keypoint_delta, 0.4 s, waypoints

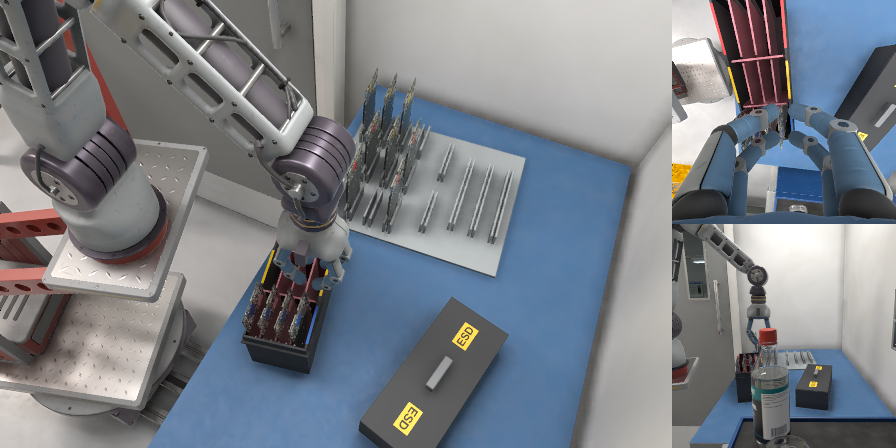R -36 699 373, -4 100 0, 95 4 -30, 9, tips 18 -12 147, 18 13 146, -18 13 147, -18 -13 147. Base. Camera 916, 0 84 54, 100 0 0

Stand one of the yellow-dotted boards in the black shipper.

R558502637499501503507501499t500501500i500500500m500500500r500500500 B500500500
